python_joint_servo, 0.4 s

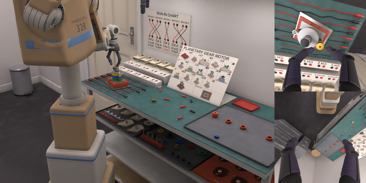R joints 153 -8 -141 68 -75 79 54, 385 -140 639, 0 0 -100, 0 100 0, 126, tips 0 -74 146, 0 74 147. L joints 8 16 95 85 -43 -103 -80, 80 642 141, 0 0 -100, -89 46 0, 34, tips 0 26 146, 0 -25 146. Torso joints 712. Base. Camera 519 -1330 809, -13 91 -40, 99 14 -1
right.servo_j([2.679, -0.134, -2.457, 1.180, -1.305, 1.372, 0.944])
right.gripper.move(0.126)
right.move_thumb(0.000, -0.074, 0.146)
right.move_index(0.000, 0.074, 0.147)
left.servo_j([0.138, 0.271, 1.661, 1.490, -0.743, -1.805, -1.403])
left.gripper.move(0.034)
left.move_thumb(0.000, 0.026, 0.146)
left.move_index(0.000, -0.025, 0.146)
torso.move(0.712)
base.move(0.000, 0.000, 0.000)

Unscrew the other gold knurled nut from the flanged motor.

left.servo_j([0.089, 0.270, 1.619, 1.420, -0.728, -1.717, -1.369])
left.move_thumb(0.000, 0.025, 0.146)
